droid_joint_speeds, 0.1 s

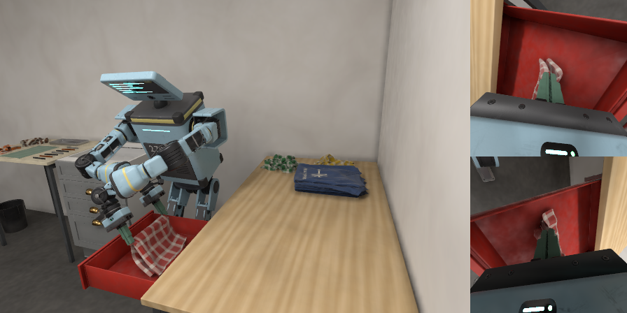R joints 86 11 -95 108 59 -55 94, 326 137 828, -3 56 -83, -9 83 56, 2. L joints 108 8 -115 69 75 -94 -107, 561 161 832, 7 57 -82, 16 -82 -55, 2. Torso joints 439. Base. Camera 1259 984 1448, -86 -43 -29, -43 90 -5

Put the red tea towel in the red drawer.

[0.00, 0.06, -0.06, 0.00, 0.03, -0.10, -0.04, 1.00, -0.09, -0.02, 0.08, -0.05, -0.01, 0.15, -0.01, 1.00, 0.000, 0.000, 0.000, 0.00]
